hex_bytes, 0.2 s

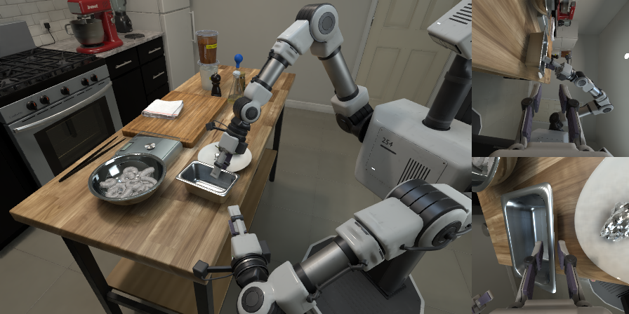R -48 541 657, -39 87 -30, 41 46 79, 26. L 4 484 418, -22 11 97, -2 -99 10, 32. Camera 596, 1 59 81, 100 -2 0

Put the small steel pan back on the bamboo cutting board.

801800800800800800FB88068037F8800800800AAA
